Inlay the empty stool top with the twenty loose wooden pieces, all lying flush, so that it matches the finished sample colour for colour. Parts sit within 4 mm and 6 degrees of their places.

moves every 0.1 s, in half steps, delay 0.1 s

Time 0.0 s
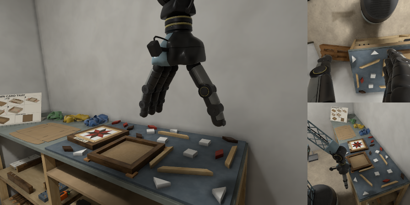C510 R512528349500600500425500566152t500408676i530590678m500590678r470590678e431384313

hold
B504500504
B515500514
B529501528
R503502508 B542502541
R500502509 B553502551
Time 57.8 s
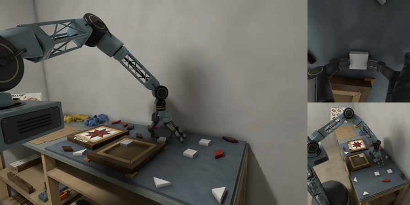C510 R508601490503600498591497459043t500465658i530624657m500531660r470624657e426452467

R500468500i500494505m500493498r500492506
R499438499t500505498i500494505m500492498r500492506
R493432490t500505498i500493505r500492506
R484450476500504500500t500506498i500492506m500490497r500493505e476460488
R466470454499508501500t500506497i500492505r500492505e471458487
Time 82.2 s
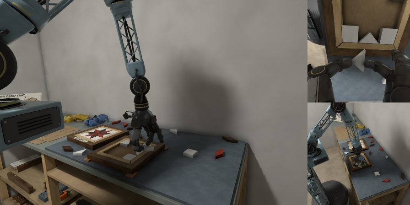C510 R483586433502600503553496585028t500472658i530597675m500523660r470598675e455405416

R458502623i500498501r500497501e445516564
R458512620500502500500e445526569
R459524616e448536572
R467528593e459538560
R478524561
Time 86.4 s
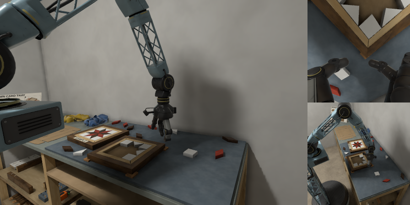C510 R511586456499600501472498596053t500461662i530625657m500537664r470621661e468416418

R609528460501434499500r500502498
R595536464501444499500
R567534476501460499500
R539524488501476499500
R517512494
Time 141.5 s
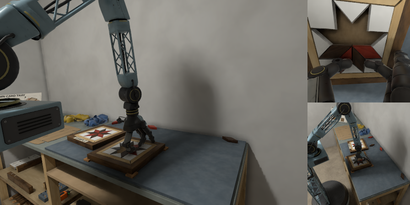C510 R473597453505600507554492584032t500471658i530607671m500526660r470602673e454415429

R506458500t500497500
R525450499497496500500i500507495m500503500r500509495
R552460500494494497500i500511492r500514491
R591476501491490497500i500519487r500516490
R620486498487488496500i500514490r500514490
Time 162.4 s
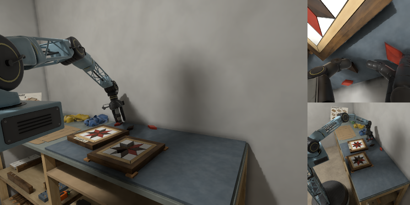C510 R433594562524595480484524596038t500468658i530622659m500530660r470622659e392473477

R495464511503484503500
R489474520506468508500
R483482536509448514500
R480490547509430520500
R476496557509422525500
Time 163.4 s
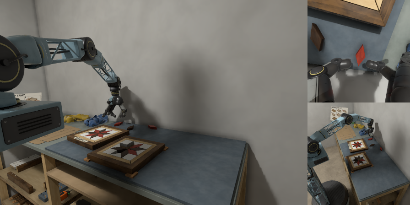C510 R424590582502600501408501540038t500468658i530622659m500530660r470622659e408472476

R496530513500482508500
R499514504
hold
hold
R501514496500492500500
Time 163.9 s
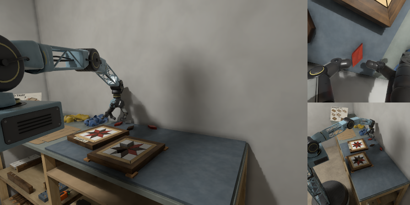C510 R423595585496600501404496529038t500468658i530622659m500530660r470622659e412485477

R504528493500482500500
R506534494500486500500
R501528499500494500500t500502500i500503498m500498500r500502498
R500520500t500505500m500495500
R500514500m500495500
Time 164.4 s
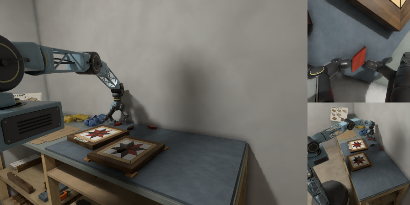C510 R424601584496600500402496521037t500469658i530623658m500529660r470622660e413489477

Rt500504500m500495500r500503497
Rt500503500m500495500
Rt500499500m500498499r500503497
Rt500500498i500494505m500495497r500500499
Ri500493506r500496503
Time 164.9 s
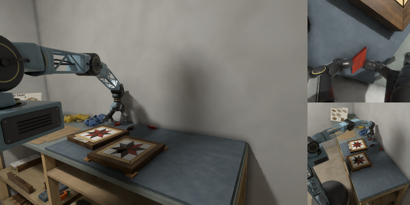C510 R424602584496600500402496521029t500472658i530624657m500524661r470620661e413491477

Rt500503499i500492506m500495498r500495504
R500494500i500492506m500496499r500496503
R500466500i500492506r500498501
R500436497i500492505
R502428486i500492505m500495499r500501499
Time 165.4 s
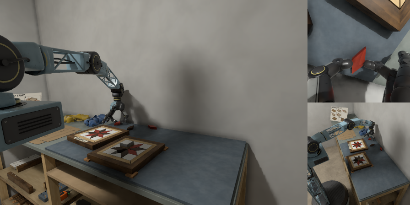C510 R424598584496600500402496521028t500472658i530612666m500524660r470609670e413489477

R505444469500502500500i500492505
R509466447500504500500i500493504e501394482
R514476430500506500500t500504499i500494504m500495498
R515482420499508501500
R519488410497508500500
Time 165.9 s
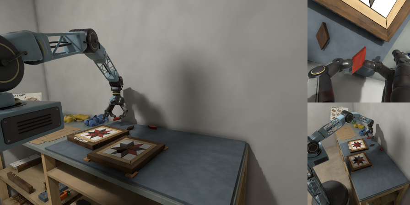C510 R426587572497600501403496524028t500472658i530602673m500523661r470606671e413463473

R521496396497508500500
R522498383500508500500
R526498371499510501500
R529498362497512500500
R529500359497512500500
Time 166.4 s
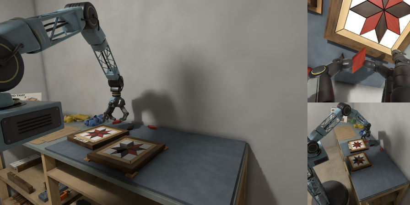C510 R432586543496600502405496532028t500472658i530600674m500523661r470606671e418438462

R528498358497510500500e517428450
R529498359497510500500e519436451
R529500359497510500500e523442450
R529500359499510501500e528448450
R529500359499512501500e531452450
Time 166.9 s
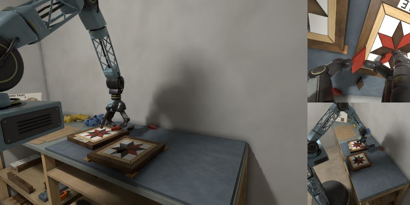C510 R439586506497600502409496540028t500472658i530600674m500523661r470606671e424419449

R529498359497512500500e535458448
R529502359497510500500e538464448
R529504359497510500500
R529510362497512500500
R526522368499512501500
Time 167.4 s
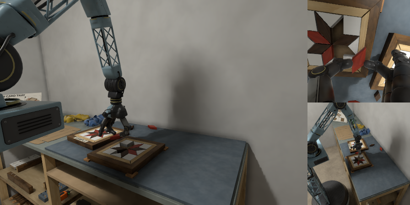C510 R446587470497600502413496549028t500472658i530600674m500523661r470606671e433408435

R524528388499508501500
R518526420497504500500
R509516456499504499500
R502506483
hold
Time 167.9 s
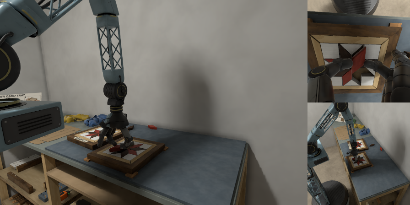C510 R451592448497600502416496555028t500472658i530600674m500523661r470606671e446409428

hold
R499500501
hold
hold
R501504499502500504500
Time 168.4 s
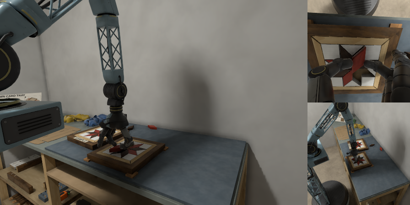C510 R451592448497600502416496555028t500472658i530600674m500523661r470606671e446409428

R501508499503500506500
R504512498
R500512500
R497510500501500501500
R500508500
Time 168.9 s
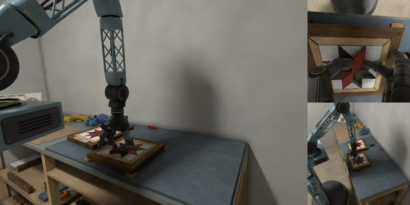C510 R451595448494600503417493555028t500472658i530600674m500523661r470606671e451411427

R503510497
R501510499500498500500
hold
R500502500500498500500
hold
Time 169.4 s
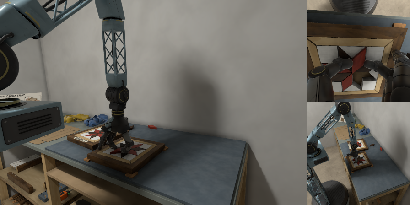C510 R451596448493600504416493554028t500472658i530601674m500523661r470606671e453413427

hold
R500502500t500503498m500496498r500504497
Rt500501499m500498499r500502499
Rt500499500m500501500r500501500
R500502500
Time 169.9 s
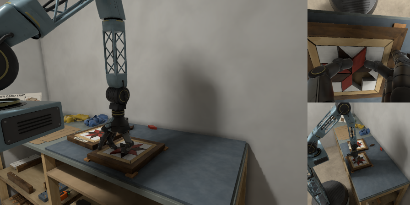C510 R451597448493600504416492554028t500472658i530601674m500524661r470606672e454413427

Rt500498500
Rm500502500r500499501
Rt500497500i500501499m500504500r500499501
Rt500498500m500503500r500500501
R500498500t500499500i500502499m500501500r500502499
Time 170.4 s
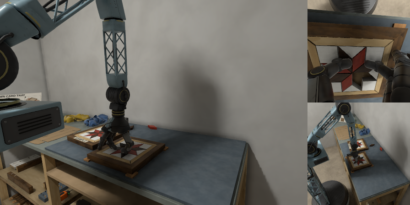C510 R451597448493600504416492554033t500470658i530602673m500526661r470606672e454413427

R500484500t500498500m500503500
R500466506
R499454524499502499500i500509494r500508495
R500452550499504499500i500515490r500510492
R499466588500508500500i500516489r500512491
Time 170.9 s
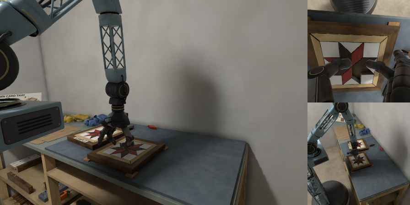C510 R451590451494600503416493555038t500468658i530608670m500530661r470612668e450408425

R500482616500510500500i500512491r500509492
R500494630499510499500i500507494r500509493e446522559
R501498633499510499500i500504496r500508493e446530565
R496500634500510497500
R501500633501512499500i500502498
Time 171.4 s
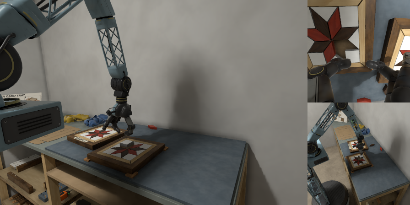C510 R451586481495600503422494562039t500468658i530623658m500530661r470621661e437410435

R501500636501512499500r500504496
R502500634501510499500
R499502634501510499500
R499502634501510499500r500504496
R501504633500510497500r500503497e466568556
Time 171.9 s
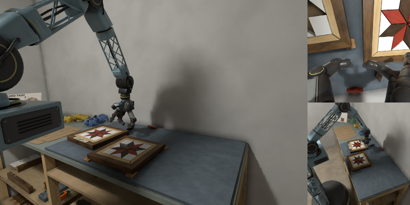C510 R451586516496600503428495569039t500468658i530624657m500530661r470621660e428422450

R502510632500510497500e470578557
R500524627501510499500e479590557
R502538617501510499500
R501540586503508500500r500503497
R500530555503504500500
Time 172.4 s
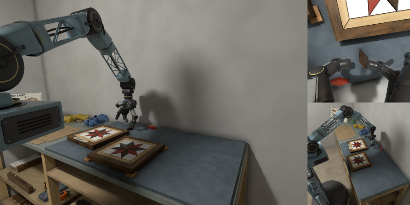C510 R452592549498600501435497576039t500468658i530624657m500530661r470621661e422444465

R502514524503502500500
Rr500503497
hold
Rr500503497
Rr500506494
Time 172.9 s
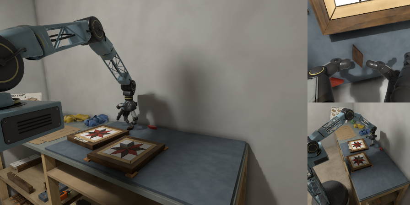C510 R452595553498600502436497577039t500468658i530624657m500530661r470618663e422453468

hold
R500506500
R501520501
R501532501r500506495
R501534499r500503497
R501524499t500504500m500496499r500505495
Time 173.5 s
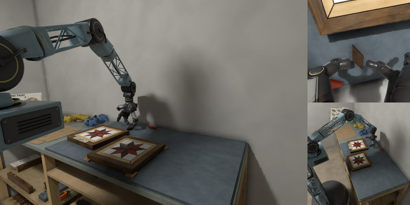C510 R452599554497600502436497576039t500468658i530624657m500530661r470620661e422455469

R500514500t500505500m500494499r500503497
Rt500505500
R500502500t500504500m500495500
Rt500503500m500495500
Rt500499499i500500501m500498499r500499501
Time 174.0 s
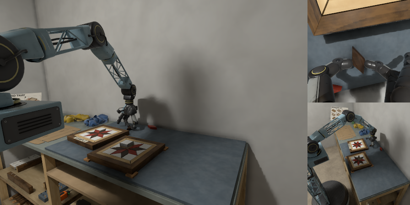C510 R452602554498600502436497576029t500472658i530624657m500525660r470625657e423458469

Rt500500498i500495505m500496497r500494505
Ri500493506r500493506
Rt500503499i500491508m500495499r500492506
R500482500i500492506r500492506
R500450500i500492506r500492506
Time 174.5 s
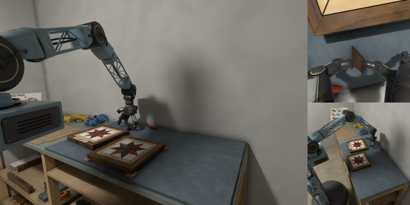C510 R452602553498600502436497576028t500471657i530617663m500523659r470617663e423458469

R501430493t500504499i500493505r500492505
R501434479500498500500i500494504m500495498r500492505
R504454452500496500500r500492505
R511470419500492500500i500497502r500493504e506426464
R517480389500490500500i500497502r500494504
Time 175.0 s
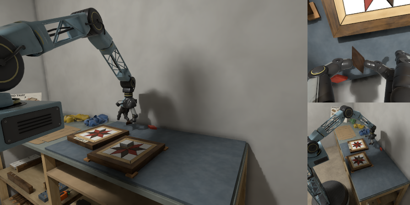C510 R453588547498600503434496575028t500472658i530608670m500523660r470605671e422444464

R517490375499488501500
R518496368497486500500
R516500367497486500500
R516498367497488500500
R518500368499488501500
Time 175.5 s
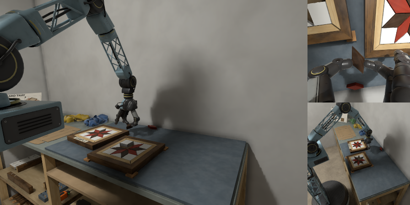C510 R457586514498600503426496567028t500472658i530606671m500523660r470601674e429425451

R521502368499486501500
R519504367497486500500e535460448
R517510369497488500500e536470454
R515522377499490501500e544484459
R514528398499490501500e546496469
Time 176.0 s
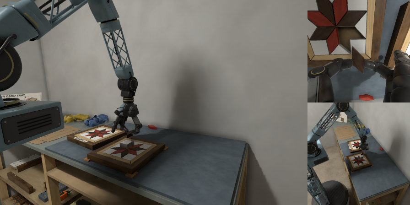C510 R461588480497600502419496558028t500472658i530606671m500523660r470600674e439414437

R511526428
R505516460499496499500
R501506484
hold
hold
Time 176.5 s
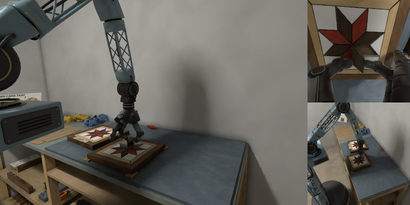C510 R463592467497600502416496554028t500472658i530606671m500523660r470600674e447413433

hold
R500502500500500503500
R501506499503500506500
R503510500504500507500
R503510500
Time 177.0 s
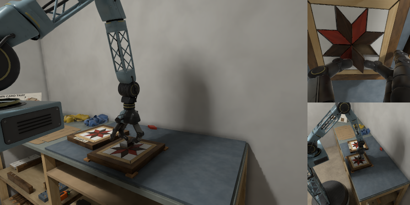C510 R463593467495600503416494554028t500472658i530606671m500523660r470600674e449414432

R500510500
R499510499
R500512500
R503512500500498500500
R501508501
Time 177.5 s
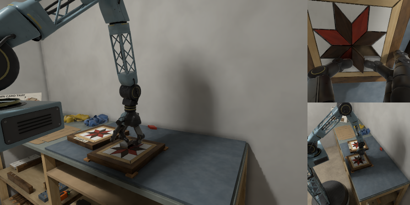C510 R463596467493600504416492554028t500472658i530606671m500523660r470600674e453416431

R500502500
hold
hold
hold
R500502500500500500500t500502500m500497499
R500504500t500499500m500499500
